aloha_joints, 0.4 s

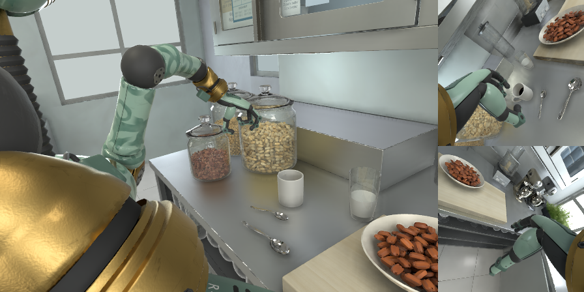R joints 146 69 83 110 100 98 -138, 347 -257 311, 0 0 -100, 100 0 0, 81, tips 13 -10 103, 18 89 104, 3 90 105. L joints 156 -15 -72 111 66 -63 -76, 330 366 276, 2 1 -100, -96 -27 -2, 26, tips 13 -12 91, 14 -65 91, 5 -36 62. Torso joints 757. Camera 341 -340 504, -10 93 -34, 99 7 -11
[2.717, -0.257, -1.262, 1.935, 1.157, -1.091, -1.325, 0.33, 0.013, -0.012, 0.091, 0.014, -0.065, 0.091, 0.005, -0.036, 0.062, 2.552, 1.202, 1.453, 1.927, 1.752, 1.710, -2.410, 1.00, 0.013, -0.010, 0.103, 0.018, 0.089, 0.104, 0.003, 0.090, 0.105, 0.757]

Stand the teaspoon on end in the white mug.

[2.557, -0.154, -1.070, 2.092, 1.560, -0.717, -1.489, 0.21, 0.013, -0.018, 0.090, 0.014, -0.056, 0.091, 0.005, -0.036, 0.062, 2.554, 1.202, 1.455, 1.926, 1.754, 1.714, -2.410, 1.00, 0.013, -0.010, 0.103, 0.018, 0.089, 0.104, 0.003, 0.090, 0.105, 0.756]
